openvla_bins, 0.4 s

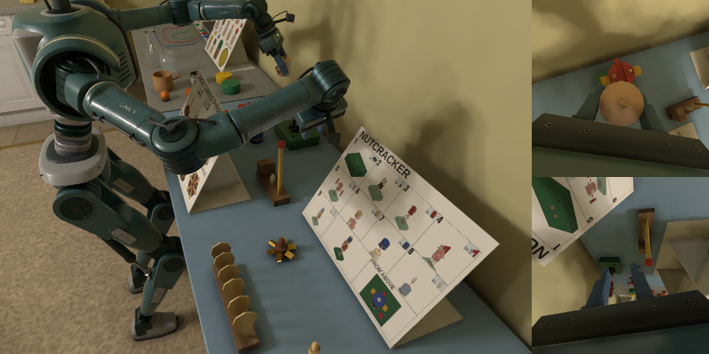R 115 -113 852, -2 33 95, -90 40 -16, 33. L 69 -375 1185, 49 73 47, -18 61 -77, 53. Base. Camera 1474, 0 -79 -62

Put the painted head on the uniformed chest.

128 128 128 128 128 128 77 135 130 128 128 128 128 92 128 128 128
